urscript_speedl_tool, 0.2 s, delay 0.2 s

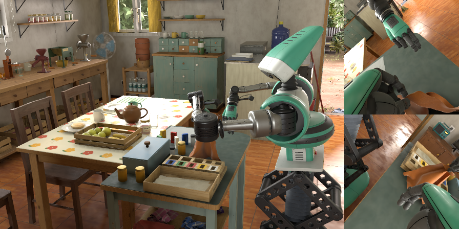R 321 679 1903, -1 100 1, -34 0 -94, 52, tips 15 14 124, 24 80 125, 7 80 125, -10 40 66, -21 39 59. L 154 610 1730, 0 100 0, -36 0 -93, 0, tips 21 -48 123, 23 -64 124, 5 -37 119, -10 -43 56, -22 -41 51. Base. Camera 1594, -1 29 96, 100 2 0

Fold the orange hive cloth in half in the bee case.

speedl(in_tool([0.012, 0.016, 0.002, 0.00, 0.00, 0.00]), a=5) # right
rq_move(119) # right
set_thumb([0.000, 0.000, 0.000]) # right
set_index([0.000, 0.000, 0.000]) # right
set_middle([0.000, 0.000, 0.000]) # right
set_ring([0.000, 0.000, 0.000]) # right
set_little([0.000, 0.000, 0.000]) # right
speedl(in_tool([-0.007, -0.046, 0.002, 0.00, 0.00, 0.00]), a=5) # left
rq_move(255) # left
set_thumb([0.000, 0.000, 0.000]) # left
set_index([0.000, 0.000, 0.000]) # left
set_middle([0.000, 0.000, 0.000]) # left
set_ring([0.000, 0.000, 0.000]) # left
set_little([0.000, 0.000, 0.000]) # left
set_base([0.000, 0.000, 0.00])
